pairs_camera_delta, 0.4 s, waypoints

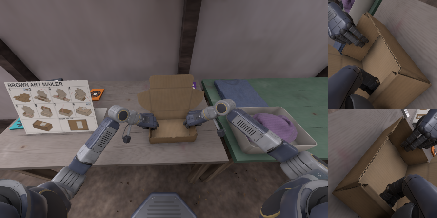R 163 98 687, 8 40 91, -100 8 5, 13, tips 14 34 123, 23 62 125, 6 62 124, -10 43 57, -22 42 52. L -76 110 679, -2 40 92, -100 5 -4, 6, tips 14 -35 124, 23 -56 125, 7 -56 124, -10 -43 54, -22 -42 51. Base. Head 0 48. Camera 622, 0 -67 -74

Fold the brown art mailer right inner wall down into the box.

R: position x=+3 y=+0 z=+2 rotation rx=-0.8 ry=-12.4 rz=+5.6 grip=-13 thumb thumb_x=+4 thumb_y=+23 thumb_z=-9 index index_x=-2 index_y=-16 index_z=-6 middle middle_x=-1 middle_y=-12 middle_z=-6 ring ring_x=+0 ring_y=+0 ring_z=+0 little little_x=+0 little_y=+0 little_z=+0 | L: position x=+0 y=+3 z=+2 rotation rx=-0.7 ry=+0.0 rz=-0.1 grip=-5 thumb thumb_x=+4 thumb_y=-11 thumb_z=-3 index index_x=+0 index_y=+2 index_z=-1 middle middle_x=+0 middle_y=+3 middle_z=-1 ring ring_x=+0 ring_y=+1 ring_z=+1 little little_x=+0 little_y=+0 little_z=+0 | base forward=+0 left=+0 turn_left=+0.0 | head pan=-0.1 tilt=+0.0
